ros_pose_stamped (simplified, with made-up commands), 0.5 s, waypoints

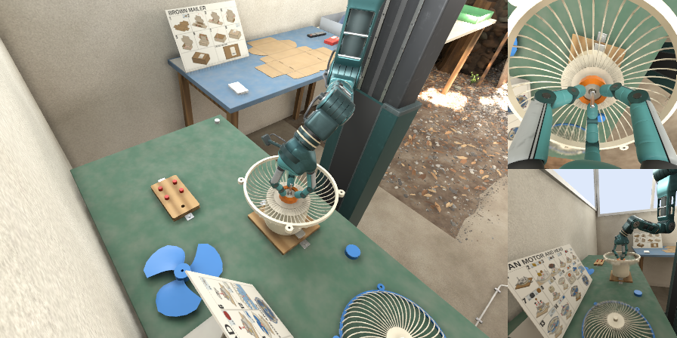R 315 122 932, 1 0 -100, -99 14 -1, 26, tips 0 -21 152, 19 11 151, -19 11 151. Base. Camera 680 481 1479, -41 -60 -69, -85 52 5
pose: {position: {x: 0.3145, y: 0.1221, z: 0.9318}, orientation: {x: -0.656, y: 0.755, z: -0.003, w: 0.004}}
gripper: {position: 0.0265}
thumb: {thumb_x: 0.0000, thumb_y: -0.0209, thumb_z: 0.1517}
index: {index_x: 0.0190, index_y: 0.0110, index_z: 0.1514}
middle: {middle_x: -0.0188, middle_y: 0.0109, middle_z: 0.1514}
base: {forward: 0.0000, left: 0.0000, turn_left: 0.000}

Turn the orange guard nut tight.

pose: {position: {x: 0.3133, y: 0.1217, z: 0.9253}, orientation: {x: -0.233, y: 0.973, z: -0.001, w: -0.002}}
gripper: {position: 0.0294}
thumb: {thumb_x: 0.0000, thumb_y: -0.0229, thumb_z: 0.1527}
index: {index_x: 0.0194, index_y: 0.0116, index_z: 0.1532}
middle: {middle_x: -0.0197, middle_y: 0.0118, middle_z: 0.1533}
base: {forward: 0.0001, left: 0.0000, turn_left: 0.000}
